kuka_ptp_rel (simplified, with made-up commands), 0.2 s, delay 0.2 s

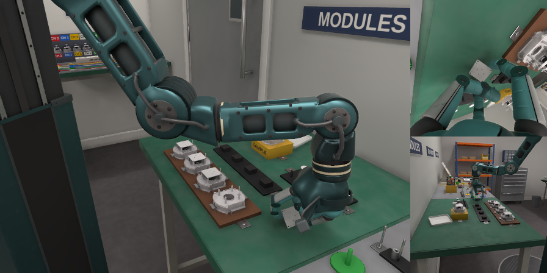R joints -16 23 73 -9 -90 -124, 454 153 21, -37 31 -88, -67 56 48, 45, tips 0 30 107, 27 16 154, -27 16 154. Torso joints 749. Base. Camera 503 -364 429, -39 82 -42, 91 42 -2

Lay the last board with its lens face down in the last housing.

PTP_REL {A1 0.00, A2 -0.02, A3 0.47, A4 0.00, A5 -0.44, A6 -0.07}
GRIP(29.0)
